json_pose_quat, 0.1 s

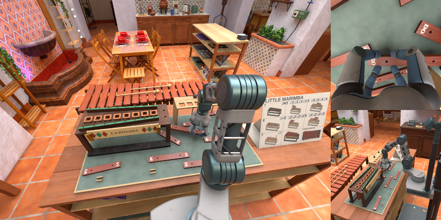R 512 -114 64, 0 0 -100, 92 38 0, 44, tips 0 -31 156, 31 0 157, 0 32 157, -32 0 157. Base. Head -8 43. Camera 23 152 723, 73 -10 -68, -14 -99 0
{"arm": {"position": [0.512, -0.114, 0.064], "rotation": [0.000, -0.555, -0.832, 0.001], "gripper": 0.044, "thumb": [0.000, -0.031, 0.156], "index": [0.031, 0.000, 0.157], "middle": [0.000, 0.032, 0.157], "ring": [-0.032, 0.000, 0.157]}, "base": [0.000, 0.000, 0.000], "head": [-0.138, 0.749]}

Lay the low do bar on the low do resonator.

{"arm": {"position": [0.497, -0.149, 0.089], "rotation": [0.001, -0.555, -0.832, 0.001], "gripper": 0.029, "thumb": [0.000, -0.012, 0.148], "index": [0.002, 0.000, 0.143], "middle": [0.000, 0.003, 0.143], "ring": [-0.004, 0.000, 0.143]}}
